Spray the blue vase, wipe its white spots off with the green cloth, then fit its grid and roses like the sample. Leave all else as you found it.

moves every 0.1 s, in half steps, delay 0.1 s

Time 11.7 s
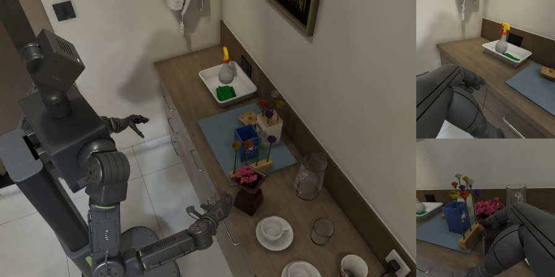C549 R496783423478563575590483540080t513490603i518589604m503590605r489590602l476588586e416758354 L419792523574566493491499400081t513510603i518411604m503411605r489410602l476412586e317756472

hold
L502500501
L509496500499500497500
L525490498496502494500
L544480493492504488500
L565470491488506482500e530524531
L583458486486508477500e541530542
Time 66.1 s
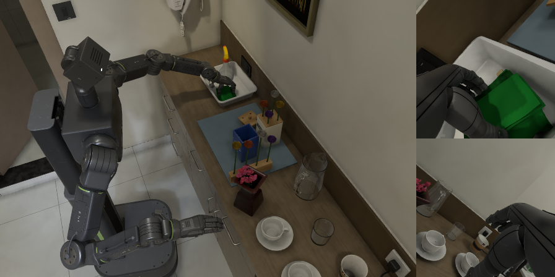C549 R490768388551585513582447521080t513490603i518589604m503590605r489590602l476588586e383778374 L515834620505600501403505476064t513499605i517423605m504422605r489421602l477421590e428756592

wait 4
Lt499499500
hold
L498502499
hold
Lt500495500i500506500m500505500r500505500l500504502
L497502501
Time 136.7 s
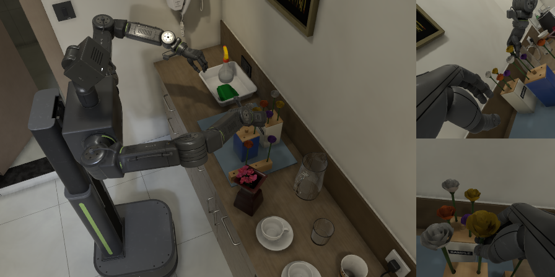C549 R542777516494582557600501509001t513532605i520545605m505546605r492534553l482533548e479717430 L484760580544587475424550542024t512479605i520442605m505443605r492466555l482467550e376719609

R496552498e505550504
R496532498
R497516497t500502499m500499500
Rt500501500i500499500
Rt500499500i500501500m500501500
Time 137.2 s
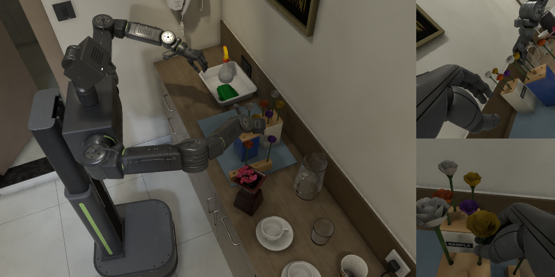C549 R542785516494582557600501509001t513532605i520545606m505547605r492534553l482533548e480725430 L484760580544587475424550542024t512479605i520442605m505443605r492466555l482467550e376719609

Rt500498500i500502500
Rt500498500i500503500m500503500
Rt500497500i500503500m500503500
Rt500494500i500507500m500507500r500500501l500500501
Rt500493500i500508500m500507500
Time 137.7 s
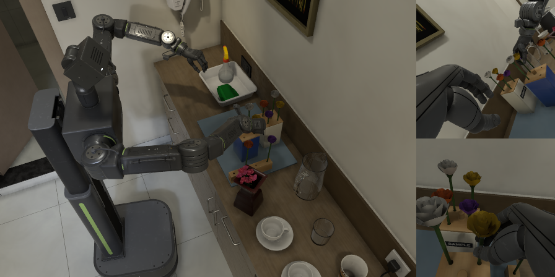C549 R542785516494582557600501508007t513529605i520548606m505550605r492534553l482533548e480725430 L484760580544587475424550542024t512479605i520442605m505443605r492466555l482467550e376719609

Rm500505500
Rr500500501l500500501
hold
hold
Rr500499501
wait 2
R500494474t500498500i500502500m500502500
R502488451
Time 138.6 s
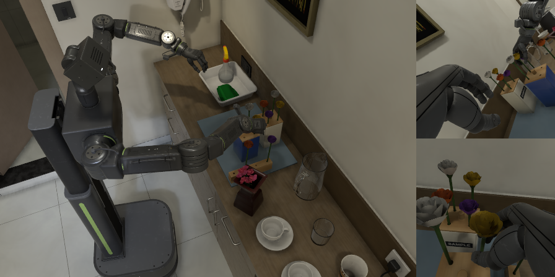C549 R542785516494582557600501508020t513523605i520556606m505555605r492534555l482533550e480725430 L484760580544587475424550542024t512479605i520442605m505443605r492466555l482467550e376719609

R499472432501504498500t500495500i500505500m500505500
R493456431501510498500
R479428438503522497500
R467404451503534497500
R454396456504542495500
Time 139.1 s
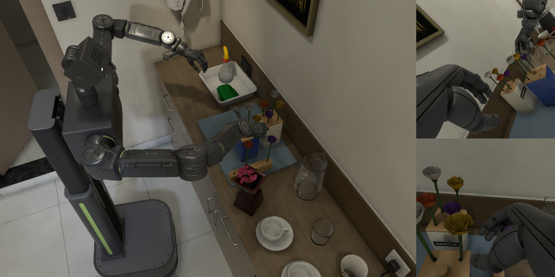C549 R541779505498582558600500503029t512518605i520560606m505560605r492533556l482533550e479721419 L484760580544587475424550542024t512479605i520442605m505443605r492466555l482467550e376719609

R444402454505546493500
R438420451507548494500
R435440448507548494500
R435466448507548494500
R437486449507548494500e491484485
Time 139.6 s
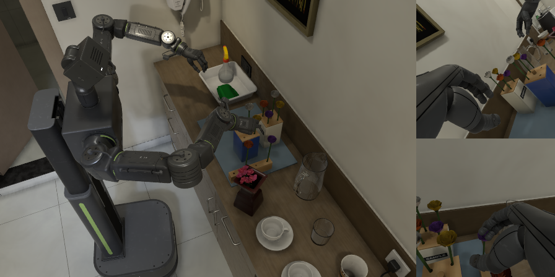C549 R532762496519579558596497473030t512518605i520561606m505561605r492533556l482533550e475712408 L484760580544587475424550542024t512479605i520442605m505443605r492466555l482467550e376719609

R440512452507548494500e497492497
R446532453504548495500e501484518
R457558458504548495500e507486538
R469582460504548495500e513490560
R484604467504548495500e519500582
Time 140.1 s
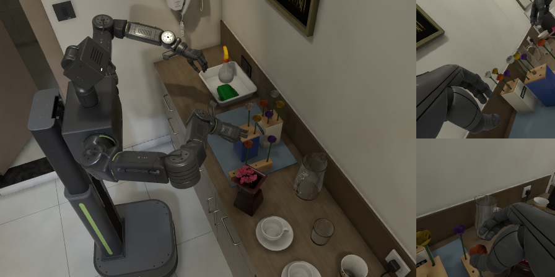C549 R521764487540576552582495443030t512518605i520561606m505561605r492533556l482533550e474709407 L484760580544587475424550542024t512479605i520442605m505443605r492466555l482467550e376719609

R496618474504544495500e521514596
R506610481504538495500e519526591
R510592487503528497500e515530576
R507558490501518498500
hold
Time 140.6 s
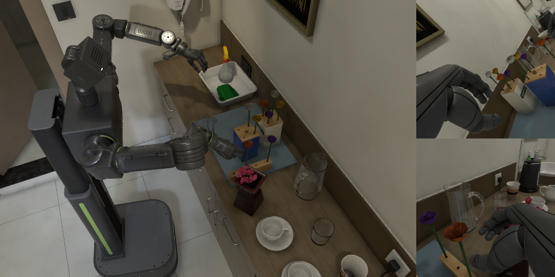C549 R521785482556573540562496422030t512518605i520561606m505561605r492533556l482533550e478711423 L484760581544587475424550542024t512479605i520442605m505443605r492466555l482467550e376719609

R498510495
hold
R498500499
hold
R507504505t500505500i500495500m500495500e501502513
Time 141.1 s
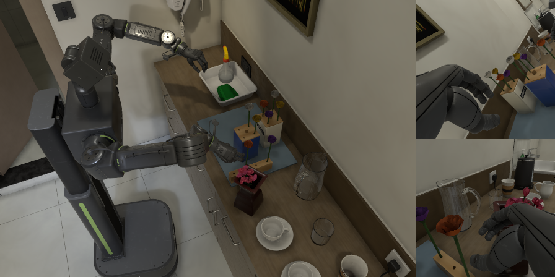C549 R522789481558573538559495419030t512518605i520561606m505561605r492533556l482533550e478713426 L484760580544587475424550542024t512479605i520442605m505443605r492466555l482467550e376719609

R522512514i500498500m500499500r500500499e501506527
R534518521i500497500m500498500r499500500e503514534
R537520525t500503500i500498500m500499500
R536518522t500502499r500500499l501500499
R532516521m500499500r500501500l501500500
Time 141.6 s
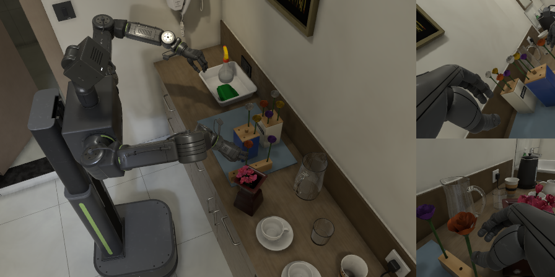C549 R527792485557573538559495419022t513523605i520557606m505558605r491533555l482533550e479715430 L484760580544587475424550542024t512479605i520442605m505443605r492466555l482467550e376719609

R524512515t500499500m500498500
R514508508t500499500r500500501l500500501
hold
hold
Rt500504500i500494500m500495500
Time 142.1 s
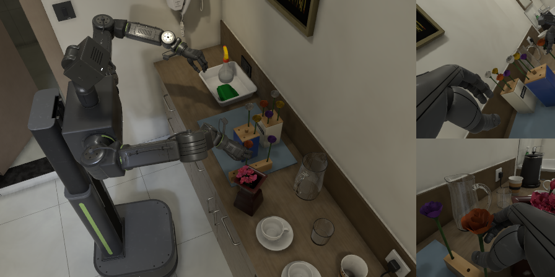C549 R531794487557573538559495419020t513523604i520556606m505556605r492534556l482533550e479718434 L484760580544587475424550542024t512479605i520442605m505443605r492466555l482467550e376719609

hold
Rt500504500i500494500m500495500
Rt500504500i500495500m500495500
Rt500504500
Rt500504500
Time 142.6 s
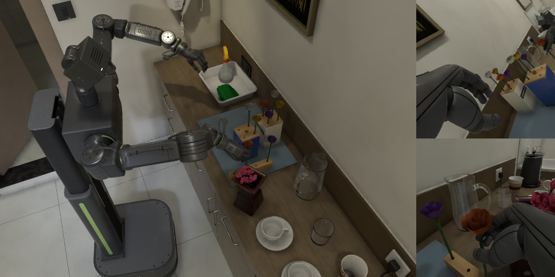C549 R531794487557573538559495420008t513528604i520549606m505549605r492534556l482533550e479718434 L484760580544587475424550542024t512479605i520442605m505443605r492466555l482467550e376719609

Rt500501499i500498499r500500499l500500499
Rt500501499m500498499
Rt500504500i500495500m500495500
Rt500502501
Rt500499501m500499500r500500501l500500501
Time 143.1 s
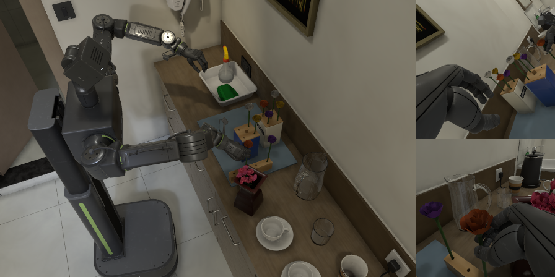C549 R531794487557573538559495420002t513531604i520545606m506546605r492534555l482533549e479718434 L484760580544587475424550542024t512479605i520442605m505443605r492466555l482467550e376719609

Rt500500499i499499499r500501500l501500500
Ri499500499r500500499
Rt500502499i500501499l500500499
Ri500502499l500500499
hold
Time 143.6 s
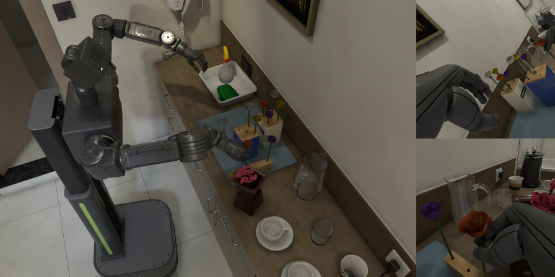C549 R531794487557573538559495420003t513528604i520543606m506545605r492534554l482533549e479718434 L484760580544587475424550542024t512479605i520442605m505443605r492466555l482467550e376719609

Rt500505499i500499499m500498500r500501499
Ri500499500l500500499
R498494499
R498470499t500502500
R498442499
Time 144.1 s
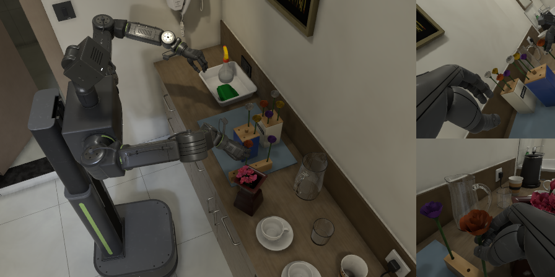C549 R531794487557573538559495420001t513531604i520545606m506545606r492534553l482533548e479718434 L484760580544587475424550542024t512479605i520442605m505443605r492466555l482467550e376719609

R499418497
R497408497
R497410497
R496420498
R498444499
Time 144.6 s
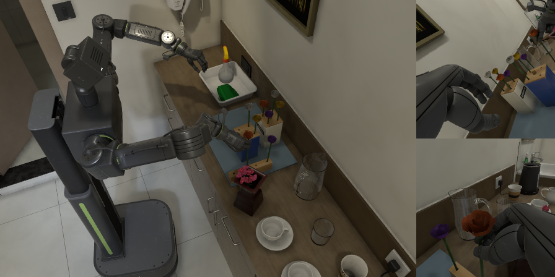C549 R531778487558573538559495419001t513530605i520544606m506545606r492534553l482533548e477708430 L484760580544587475424550542024t512479605i520442605m505443605r492466555l482467550e376719609

hold
hold
R499496497
hold
hold
R495464502500490500500e490474487
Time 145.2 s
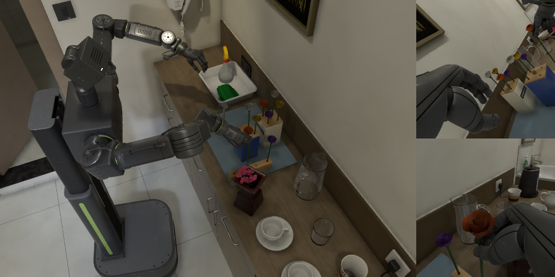C549 R531773488557573538559495420001t513530605i520544606m506545606r492534553l482533548e476704428 L484760580544587475424550542024t512479605i520442605m505443605r492466555l482467550e376719609

R489430510500478500500e481452474
R483396530499466502500e472434468
R477386549499458502500e469434476
R475388572497454503500
R476404594497452503500
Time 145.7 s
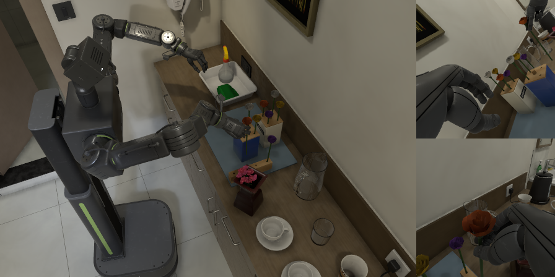C549 R529760492551573546571495429001t513530605i520544606m506545606r492534553l482533548e472696424 L484760580544587475424550542024t512479605i520442605m505443605r492466555l482467550e376719609

R481432614497452503500
R485462624499454502500e511518544
R492490614499460502500e520538550
R496510594499468502500e519542546
R498514560502480501500e512530533
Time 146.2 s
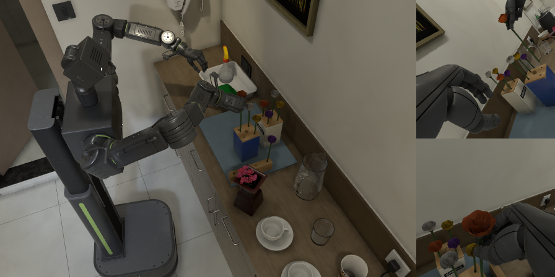C549 R525747514532575557589496455001t513530605i520544606m506545606r492534553l482533548e471693430 L484760581544587475424550542024t512479605i520442605m505443605r492466555l482467550e376719609

hold
R497504507503496499500
hold
hold
hold
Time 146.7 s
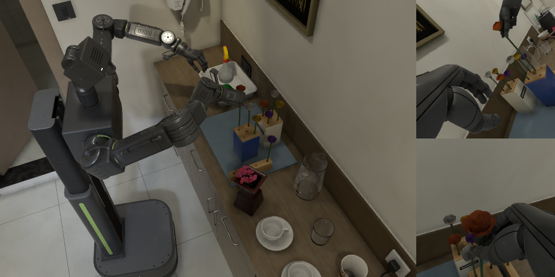C549 R525749522527575560593496463001t513530605i520544606m506545606r492534553l482533548e473696434 L484760580544587475424550542024t512479605i520442605m505443605r492466555l482467550e376719609

R498508495
R496514494
R496522494
R498524495
R497524497
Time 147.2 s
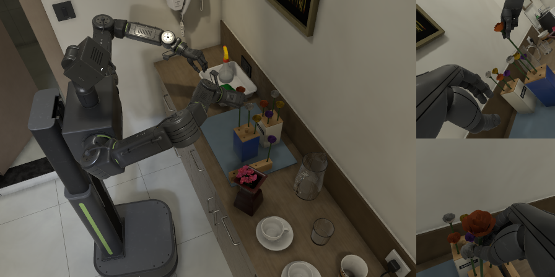C549 R525751522527575560593496463001t513530605i520544606m506545606r492534553l482533548e473697434 L484760580544587475424550542024t512479605i520442605m505443605r492466555l482467550e376719609

R497524497
R497528497
R497530497
R499522497
hold
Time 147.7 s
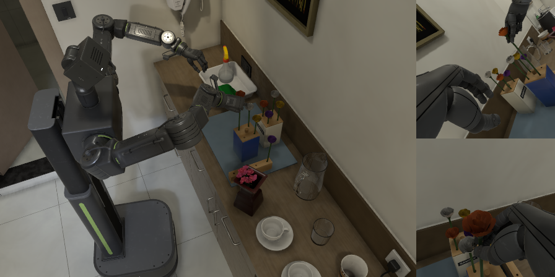C549 R525757522527575560593496463001t513530605i520544606m506545606r492534553l482533548e474700434 L484760580544587475424550542024t512479605i520442605m505443605r492466555l482467550e376719609

hold
hold
hold
R497518497
R497542497
R497570497
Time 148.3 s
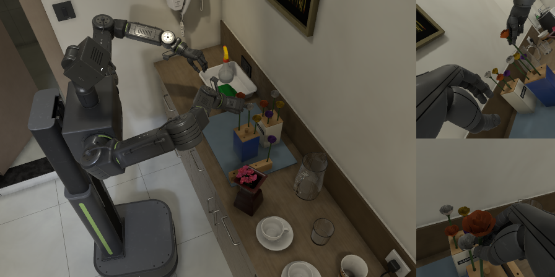C549 R525759522527575560593496463001t513530605i520544606m506545606r492534553l482533548e475702435 L484760580544587475424550542024t512479605i520442605m505443605r492466555l482467550e376719609

R499588497e521572507
R499602497e521584507
R499606497500500500500
R497598497
R497584497
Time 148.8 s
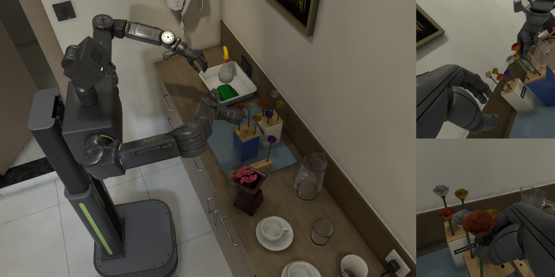C549 R525776522527575560593496463001t513530605i520544606m506545606r492534553l482533548e478714436 L484760580544587475424550542024t512479605i520442605m505443605r492466555l482467550e376719609

R497566497
R497550497
R497532497
hold
Rt500501500i500499500m500499500
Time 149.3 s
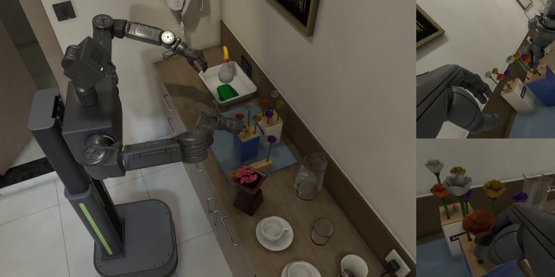C549 R525790522527575560593496464001t513530605i520544606m506545606r492534553l482533548e479724438 L484760580544587475424550542024t512479605i520442605m505443605r492466555l482467550e376719609

Rt500499500i500501500m500501500
Rt500498500i500502500m500502500
Rt500498500i500503500m500503500
Rt500497500i500503500m500503500
Rt500493500i500509500m500508500r500500501l500500501
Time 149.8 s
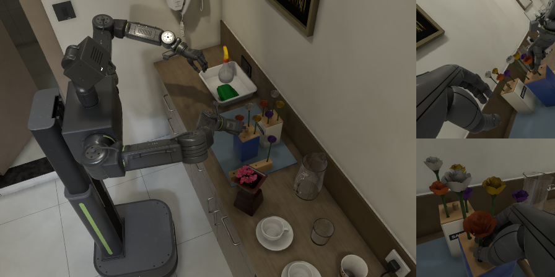C549 R525791521527575560593496463005t513529605i520546606m506546606r492534553l482533548e479724438 L484760580544587475424550542024t512479605i520442605m505443605r492466555l482467550e376719609

Ri500509500m500509500
Rt500497500
Rr500500501l501500501
hold
Rm500500499
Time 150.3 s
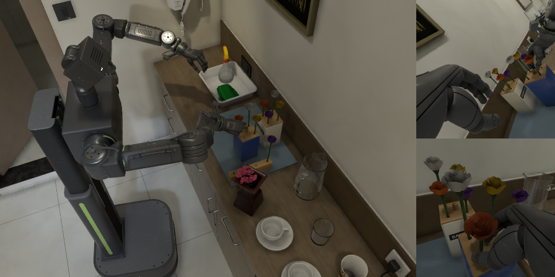C549 R525791521527575560593496463020t513523605i520556606m506556605r492534555l482533550e479724438 L484760580544587475424550542024t512479605i520442605m505443605r492466555l482467550e376719609

Rr500499501
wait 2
R490494478t500498499i500502499m500501500
R482490457
R481488437500502500500t500495500i500505500m500505501
R490488428500506500500m500504500
R517496420503514499500
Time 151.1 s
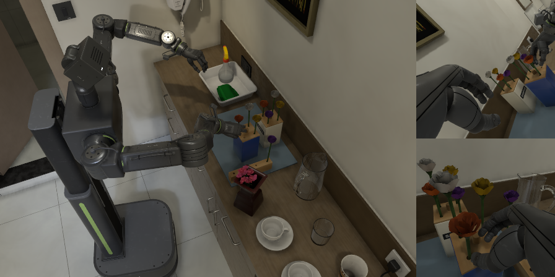C549 R523789515527575560593496463026t513520604i520559605m506559605r492533556l482533550e480723433 L484760580544587475424550542024t512479605i520442605m505443605r492466555l482467550e376719609

R546502415503522497500e499498456
R566510409505528498500
R577514407505530498500
R583518414505530498500
R588518423503528497500
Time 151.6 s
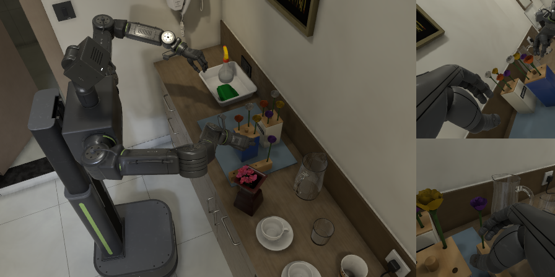C549 R534791498537573557586496449029t512518605i520561606m506560605r492533556l482533550e479723423 L484760580544587475424550542024t512479605i520442605m505443605r492466555l482467550e376719609

R584514443503522499500
R573508462503516499500
R546504479
R524500491501506498500
hold
